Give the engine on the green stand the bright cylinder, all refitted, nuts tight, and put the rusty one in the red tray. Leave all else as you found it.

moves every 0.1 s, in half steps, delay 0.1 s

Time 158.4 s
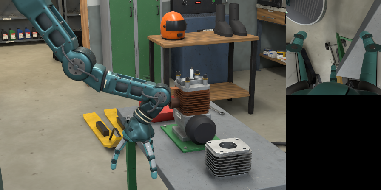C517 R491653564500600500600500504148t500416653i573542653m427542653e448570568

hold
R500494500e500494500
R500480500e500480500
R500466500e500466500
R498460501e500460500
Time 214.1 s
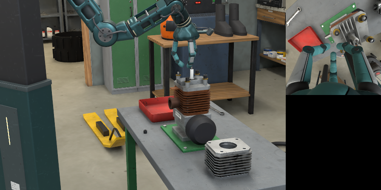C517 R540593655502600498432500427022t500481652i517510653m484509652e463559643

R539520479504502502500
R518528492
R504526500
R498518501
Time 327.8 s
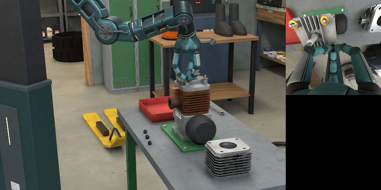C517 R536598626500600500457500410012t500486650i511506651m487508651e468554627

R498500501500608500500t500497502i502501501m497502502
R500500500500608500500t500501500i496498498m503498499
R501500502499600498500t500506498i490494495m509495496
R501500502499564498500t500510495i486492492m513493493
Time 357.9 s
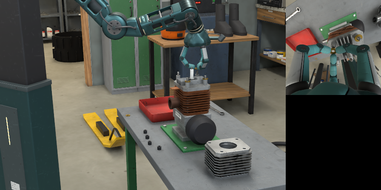C517 R547597652500600500442500419015t500484636i514508636m487508636e472553640

R446512539501486502500
R432532547501484502500
R429550549501484502500
R431560545501486502500
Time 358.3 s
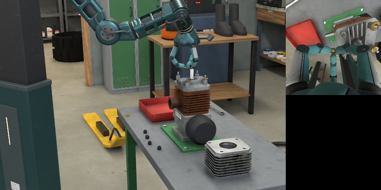C517 R536600660500600500450500413015t500484636i514508636m487508636e463559643

R435566543501486502500
R435568540501486502500
R435570540501488502500
R437570539500488500500
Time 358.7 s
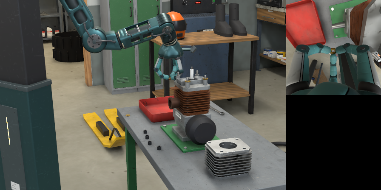C517 R521614669499600500460500408015t500484636i514508636m487508636e450566646

R434570538500486500500
R435570536502488499500
R435572536502488499500i498498499m503497498
R435572536500488500500
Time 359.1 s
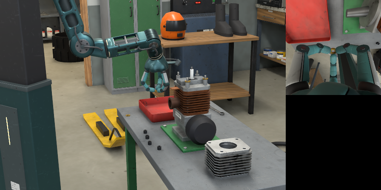C517 R507629678499600500469500405015t500484636i514508636m487508636e438570647

R437570535500488500500
R437570535502488499500m502497498
R437572535502486499500i498498498m503497497
R439572531502488499500
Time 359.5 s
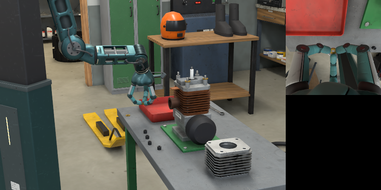C517 R493645686499600500478500403015t500484636i514508636m487508636e429572647

R453560523501490497500t500502499i497497498m503497497
R469548514499492498500i497497498m503497497
R484538509i497497498m503497497
R496530505t500501500i499498499m502498499
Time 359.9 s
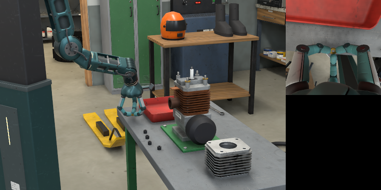C517 R482659691500600499486500401015t500484636i514508636m487508636e427572647

R498518501i500499500m501499500
Rt500499500i501500500m499500500
Rt500498500i501501500m499501500
Rt500497500i502501500m498501500
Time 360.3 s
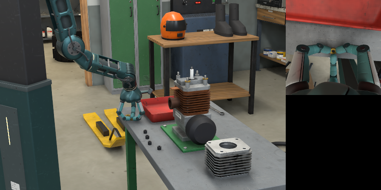C517 R482663691500600500486500401015t500484636i514508637m487508636e428572648

Rt500493500i507504500m493504500
Rm493504500
hold
hold
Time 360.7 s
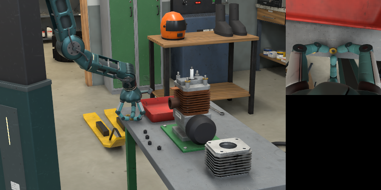C517 R482663691500600500486500401028t500477636i519511636m481511636e428572648

hold
hold
hold
R503480498
R509456495501502502500
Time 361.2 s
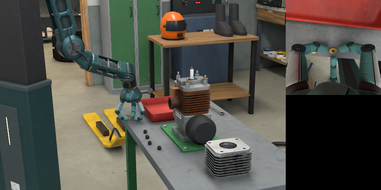C517 R482663691500600500486500401032t500476636i521512637m479512636e428572648

R522436487499504503500
R535422480497506506500
R545414474497508506500
R550412471497508506500
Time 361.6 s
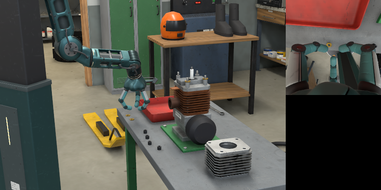C517 R487647688497600499483499402032t500476636i521512637m479512636e427572647

R552414467497508506500
R557416467496508505500
R558420464498508504500
R559422463498508504500
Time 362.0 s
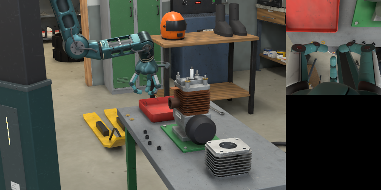C517 R499629681494600498477496403032t500476636i521512637m479512636e434571647

R563426461499508503500
R565428457499508503500
R564432455498508501500
R566434454499506498500
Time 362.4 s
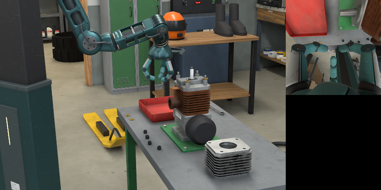C517 R513612671492600498471496405032t500476636i521512637m479512636e447567647

R568436451501506497500
R568438446501506497500
R568442442501506497500
R569448439500506496500
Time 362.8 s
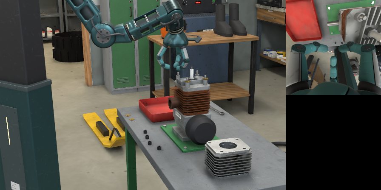C517 R528598660493600499466497406032t500476636i521512637m479512636e461561644

R567456436500506496500
R565464429500504496500
R565484425500504496500
R562506424501504495500
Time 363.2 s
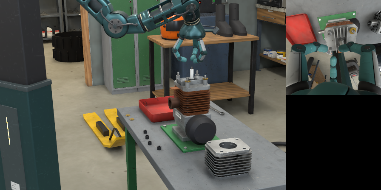C517 R543590645496600499462498407032t500476636i521512637m479512636e474551637

R550530438500504493500
R534546459
R517546481500502496500
R507536496
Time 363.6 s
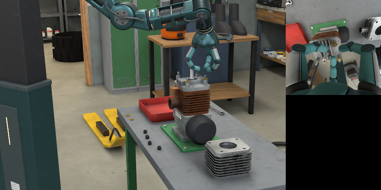C517 R552597633499600500460500408032t500476636i521512637m479512636e481543630

R501532502
R501526502
R500516500
hold
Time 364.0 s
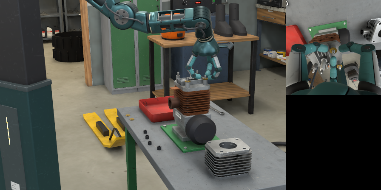C517 R553603633500600500460500409032t500476636i521512637m479512636e481542630

hold
R498500501t500504500i497499500m502499500
Rt500506500i496497500m504498500
hold
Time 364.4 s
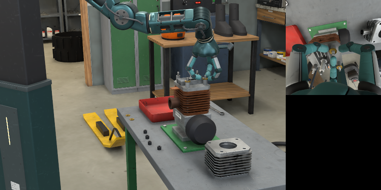C517 R553604633500600500460500409029t500478636i520511637m480512636e481542630

Rt500504500i496497500m504498500
Rt500503500i496497500m504498500
Rt500503500i496497500m504498500
Rt500503500i495497500m504498500
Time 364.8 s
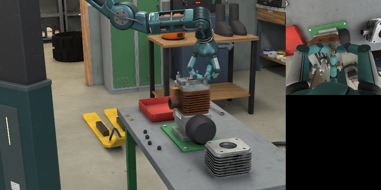C517 R553603633500600500460500409018t500483636i515508637m485509636e481543630

Rt500504500i495497500m504498500
Rt500500499i498499498m502499499
Rt500502497i496498495m505497496
hold
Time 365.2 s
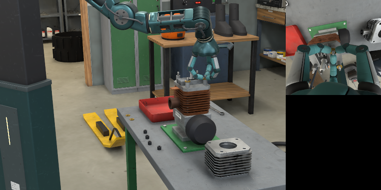C517 R553603633500600500460500409015t500484637i513507637m486508637e481542630

Ri496498497m504498497
hold
hold
R500492500
R500484500
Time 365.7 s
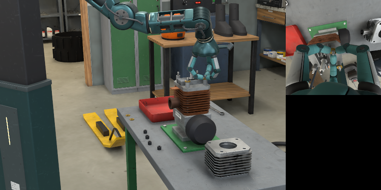C517 R553603633500600500460500409015t500484636i513508636m486508636e481543630

R500480500
R500480500
R498480501
R499478505500498500500
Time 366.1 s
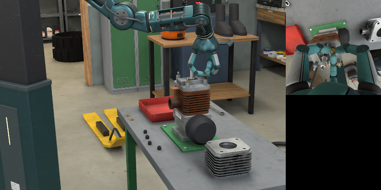C517 R553600633500600500460500409015t500484636i513508636m486508636e481543630

R496474516498496501500
R489468529498492501500
R473474553498488501500
R456488572497486502500
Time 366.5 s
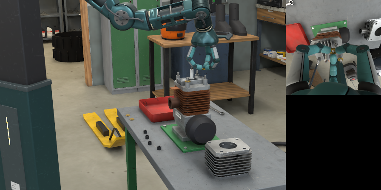C517 R552594637500600499463499407015t500484636i513508636m486508636e480544631

R444512575497486502500
R438534569499488503500
R434550562499488503500
R435558555498488501500
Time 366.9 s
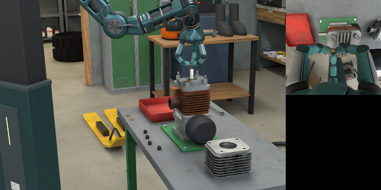C517 R540596652499600497472497404015t500484636i513508636m486508636e472553640

R436564549500490500500
R436568545501492502500
R435570540501492502500
R436572537502492499500i497497498m503497497
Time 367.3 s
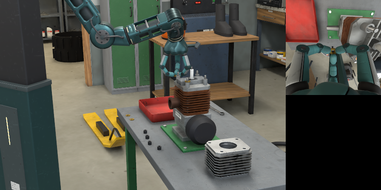C517 R526610663499600497480496402015t500484636i513508636m486508636e458562644

R436576533502492499500
R436576528503492501500
R436578526503492501500i498497499m502497498
R437580523502494499500t500502499i498498499m502498499
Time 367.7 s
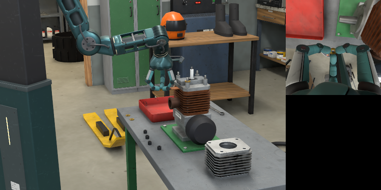C517 R512626671499600497486497401015t500484636i513508636m486508636e445568646

R438580520503494498500i498498499m502498499
R439580519504494500500i498498499m502498499
R441580518503494501500i499498499m502498499
R445578516502494499500i498498498m502498498
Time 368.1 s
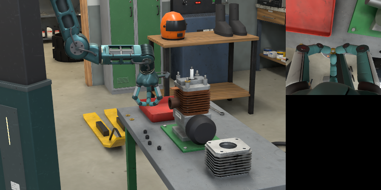C517 R498644675499600499491499400015t500484636i513507637m486508636e434571646

R454568513502494499500t500503498i498497498m502497498
R470554508i497497498m503497497
R484542505i497497498m503497497
R496530500i498498498m502497498
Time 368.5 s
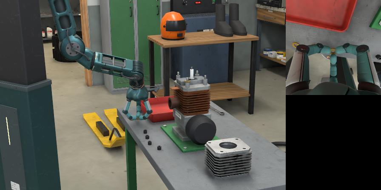C517 R488659678500600500495500400015t500484636i513507637m486508636e430572646

R500516500t500501499i499499499m501499499
Rt500499500i501500500m499500500
Rt500498500i501501500m499501500
Rt500497500i502501500m498501500
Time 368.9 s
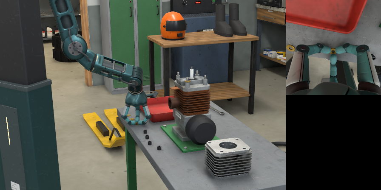C517 R487663678500600500495500400015t500484636i513508636m486508636e432572646

Rt500493500i507504500m494504500
Ri507504500
hold
hold
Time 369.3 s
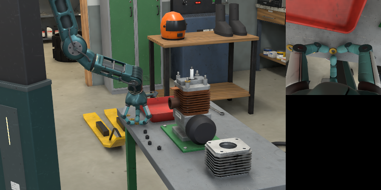C517 R487663678500600500495500400028t500477636i518511636m481511636e432572646

hold
hold
hold
R502480496
R507458491500504500500
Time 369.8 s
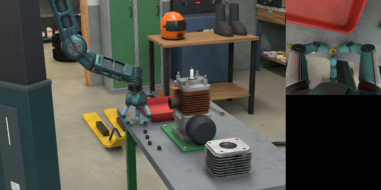C517 R487663678500600500495500400031t500476636i521512637m480512636e432572646

R514440476500512500500
R520426463499520503500
R527418452499524503500
R530418448497524502500
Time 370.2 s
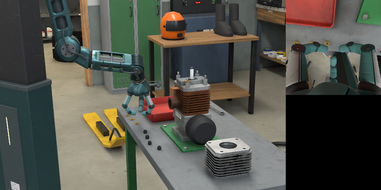C517 R491648672499600500484500401032t500476636i521512637m480512636e427572644

R530418445497524502500
R534420443498524501500
R536422442500524500500
R536422439500524500500
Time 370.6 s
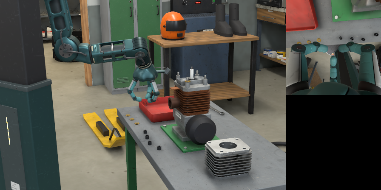C517 R498630660499600500466499406032t500476636i521512637m480512636e426572642

R538426438500524500500
R542430438499524498500
R546432436499524498500
R549434437502524499500
